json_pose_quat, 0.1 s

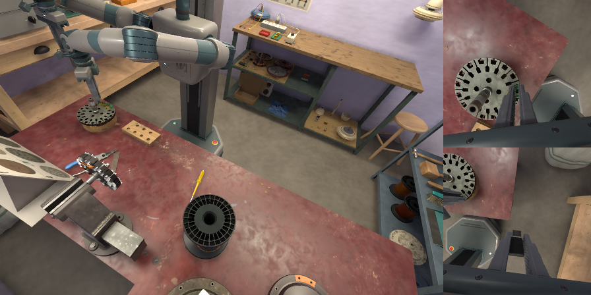R 416 -409 229, 0 -1 -100, 0 -100 1, 25. L 476 -206 94, 0 0 -100, -79 -61 0, 9. Base. Camera 961 637 747, -62 -22 -75, -46 88 13
{"right": {"position": [0.416, -0.409, 0.229], "rotation": [0.003, 1.000, 0.002, -0.001], "gripper": 0.025}, "left": {"position": [0.476, -0.206, 0.094], "rotation": [0.002, -0.898, 0.439, -0.001], "gripper": 0.009}, "base": [0.000, 0.000, 0.000]}

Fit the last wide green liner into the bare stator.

{"right": {"gripper": 0.016}, "left": {"position": [0.476, -0.206, 0.085], "gripper": 0.008}}
